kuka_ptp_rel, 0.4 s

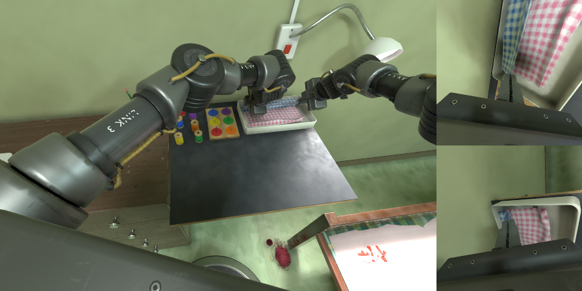R joints 92 14 -119 49 -33 6 -155, 817 -181 68, 57 22 -79, -74 -29 -61, 2. L joints 92 -14 -115 42 -67 -17 80, 735 27 68, 57 22 -79, -74 -29 -61, 3. Torso joints 673. Base. Camera 124 17 563, 60 14 -78, 23 -97 0

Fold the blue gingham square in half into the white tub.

R: PTP_REL {A1 -0.16, A2 3.44, A3 -0.46, A4 7.89, A5 -2.08, A6 -2.98, A7 1.52}
R: GRIP(16.1)
L: PTP_REL {A1 -1.78, A2 1.00, A3 2.69, A4 5.85, A5 -2.59, A6 -1.54, A7 4.72}
L: GRIP(15.5)
